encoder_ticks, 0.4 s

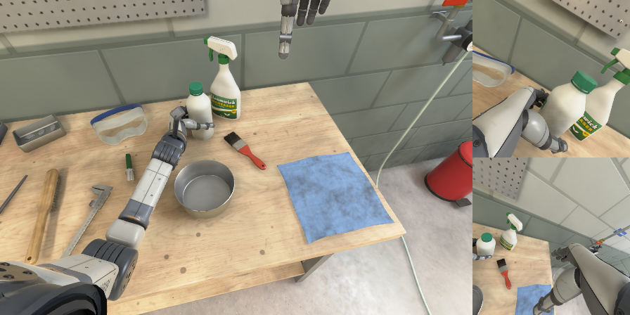R joints 111 5 -79 69 -108 93 -118, 522 48 410, 0 0 -100, 100 0 0, 96, tips 15 -12 123, 21 106 124, 4 106 125, -13 107 122, -28 104 102. L joints 14 15 0 75 -8 -21 99, 612 285 78, 80 -42 -42, -46 -89 0, 86, tips 15 3 125, 21 -97 125, 4 -98 125, -12 -99 122, -28 -98 106. Torso joints 715. Camera 112 21 599, 58 17 -80, 28 -96 0
3312,2102,1148,2831,816,3105,707,96,15,-12,123,21,106,124,4,106,125,-13,107,122,-28,104,102,2208,2221,2046,2903,1957,1809,3169,86,15,3,125,21,-97,125,4,-98,125,-12,-99,122,-28,-98,106,715

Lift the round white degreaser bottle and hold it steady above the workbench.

3312,2102,1148,2831,816,3104,707,96,15,-12,123,21,106,124,4,106,125,-13,107,122,-28,104,102,2215,2214,2048,2892,1949,1812,3168,87,15,4,124,21,-98,125,4,-98,125,-12,-99,122,-28,-98,105,715
